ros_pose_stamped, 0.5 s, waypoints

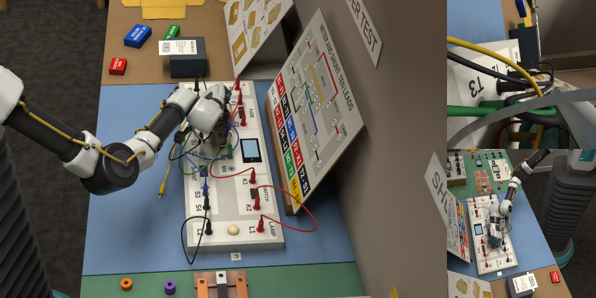R 537 -537 46, 55 -44 -71, 75 63 20, 0, tips 13 39 104, 18 59 110, 7 45 63, -10 43 56, -22 41 51. Base. Camera -709 -829 1131, 70 17 -69, 26 -96 3
pose: {position: {x: 0.5374, y: -0.5370, z: 0.0457}, orientation: {x: 0.427, y: 0.820, z: -0.072, w: 0.375}}
gripper: {position: 0.0000}
thumb: {thumb_x: 0.0130, thumb_y: 0.0389, thumb_z: 0.1038}
index: {index_x: 0.0179, index_y: 0.0591, index_z: 0.1099}
middle: {middle_x: 0.0066, middle_y: 0.0455, middle_z: 0.0627}
ring: {ring_x: -0.0103, ring_y: 0.0433, ring_z: 0.0558}
little: {little_x: -0.0220, little_y: 0.0415, little_z: 0.0510}
base: {forward: 0.0000, left: 0.0000, turn_left: 0.000}

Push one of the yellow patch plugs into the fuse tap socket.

pose: {position: {x: 0.5362, y: -0.5358, z: 0.0354}, orientation: {x: 0.409, y: 0.830, z: -0.064, w: 0.373}}
thumb: {thumb_x: 0.0220, thumb_y: 0.0649, thumb_z: 0.0858}
index: {index_x: 0.0256, index_y: 0.0281, index_z: 0.0846}
middle: {middle_x: 0.0066, middle_y: 0.0454, middle_z: 0.0628}
ring: {ring_x: -0.0104, ring_y: 0.0433, ring_z: 0.0555}
little: {little_x: -0.0215, little_y: 0.0414, little_z: 0.0513}
